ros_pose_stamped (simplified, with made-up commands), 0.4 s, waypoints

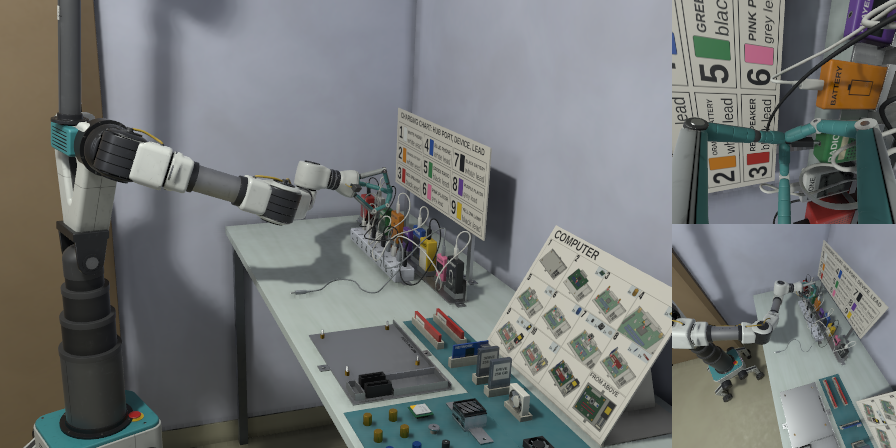R 913 -193 143, 91 -32 -28, -9 50 -86, 2, tips 0 -3 167, 6 4 167, -9 6 168. Base. Camera -624 -1906 796, 58 76 -31, 80 -60 1
pose: {position: {x: 0.9130, y: -0.1930, z: 0.1435}, orientation: {x: -0.303, y: 0.740, z: -0.400, w: 0.448}}
gripper: {position: 0.0017}
thumb: {thumb_x: 0.0000, thumb_y: -0.0031, thumb_z: 0.1673}
index: {index_x: 0.0065, index_y: 0.0035, index_z: 0.1668}
middle: {middle_x: -0.0094, middle_y: 0.0061, middle_z: 0.1675}
base: {forward: 0.0000, left: 0.0000, turn_left: 0.000}

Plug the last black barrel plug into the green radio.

pose: {position: {x: 0.9210, y: -0.1897, z: 0.1374}, orientation: {x: -0.303, y: 0.744, z: -0.395, w: 0.446}}
gripper: {position: 0.0000}
thumb: {thumb_x: 0.0000, thumb_y: 0.0003, thumb_z: 0.1651}
index: {index_x: 0.0041, index_y: 0.0019, index_z: 0.1655}
middle: {middle_x: -0.0053, middle_y: 0.0024, middle_z: 0.1653}
base: {forward: 0.0000, left: 0.0005, turn_left: 0.000}
